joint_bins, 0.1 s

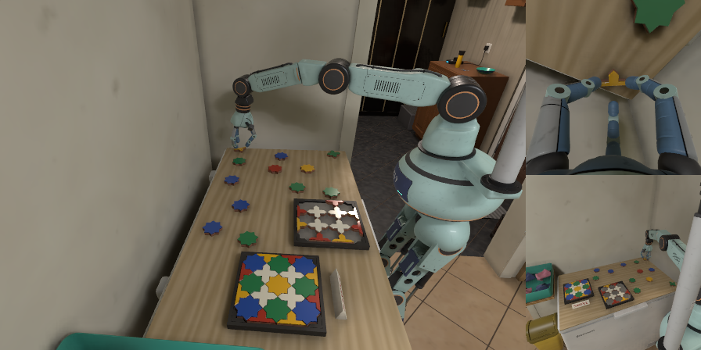R joints 17 74 28 1 66 -18, 707 -225 48, 12 -4 -99, 99 1 12, 42, tips 0 -29 147, 25 14 147, -25 15 146. Torso joints 320. Base. Camera 517 914 591, 7 -85 -52, -100 -8 -1

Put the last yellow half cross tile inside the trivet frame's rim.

128 130 127 128 127 128 62 128 133 128 124 125 128 132 126 128 128 128 128 128
